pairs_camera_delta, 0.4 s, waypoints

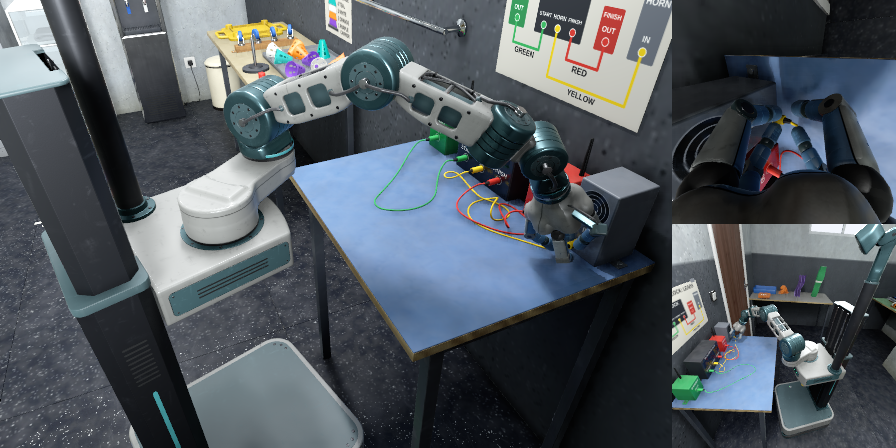R 447 37 898, 50 58 65, -82 6 57, 26, tips 0 -17 158, 26 0 158, 0 28 158, -18 0 157. Base. Camera 614, -4 -81 -58

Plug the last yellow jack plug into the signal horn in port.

position x=+3 y=+0 z=+2 rotation rx=+0.0 ry=+0.1 rz=-0.2 grip=-3 thumb thumb_x=+0 thumb_y=+1 thumb_z=+0 index index_x=+0 index_y=+0 index_z=+0 middle middle_x=+0 middle_y=-2 middle_z=-1 ring ring_x=-1 ring_y=+0 ring_z=+1 | base forward=+0 left=+0 turn_left=+0.0
